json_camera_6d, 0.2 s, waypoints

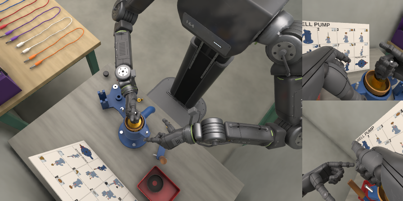R -16 66 719, 81 56 -15, -57 73 -36, 0, tips 48 83 66, 19 42 53, 4 42 54, -10 39 53, -25 42 65. L 14 106 713, -60 -24 76, 68 -65 33, 61, tips 13 11 103, 12 -89 104, 5 -36 62, -8 -34 56, -18 -33 50. Base. Camera 962, 9 -38 -92
{"right": {"position": [-0.016, 0.066, 0.719], "rotation": [0.093, -0.383, -0.919, -0.574, 0.734, -0.364], "gripper": 0.000, "thumb": [0.048, 0.083, 0.066], "index": [0.019, 0.042, 0.053], "middle": [0.004, 0.042, 0.054], "ring": [-0.010, 0.039, 0.053], "little": [-0.025, 0.042, 0.065]}, "left": {"position": [0.014, 0.106, 0.713], "rotation": [-0.417, -0.720, -0.555, 0.683, -0.651, 0.331], "gripper": 0.061, "thumb": [0.013, 0.011, 0.103], "index": [0.012, -0.089, 0.104], "middle": [0.005, -0.036, 0.062], "ring": [-0.008, -0.034, 0.056], "little": [-0.018, -0.033, 0.050]}, "base": [0.000, 0.000, 0.000]}

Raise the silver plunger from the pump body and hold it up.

{"right": {"position": [-0.016, 0.065, 0.720], "rotation": [0.092, -0.381, -0.920, -0.576, 0.733, -0.361], "gripper": 0.000, "thumb": [0.046, 0.084, 0.066], "index": [0.019, 0.043, 0.049], "middle": [0.004, 0.043, 0.050], "ring": [-0.010, 0.040, 0.049], "little": [-0.024, 0.041, 0.064]}, "left": {"position": [0.014, 0.106, 0.713], "rotation": [-0.418, -0.720, -0.554, 0.683, -0.651, 0.331], "gripper": 0.061, "thumb": [0.013, 0.011, 0.103], "index": [0.013, -0.089, 0.104], "middle": [0.005, -0.036, 0.062], "ring": [-0.008, -0.034, 0.056], "little": [-0.018, -0.033, 0.050]}, "base": [0.000, 0.000, 0.000]}
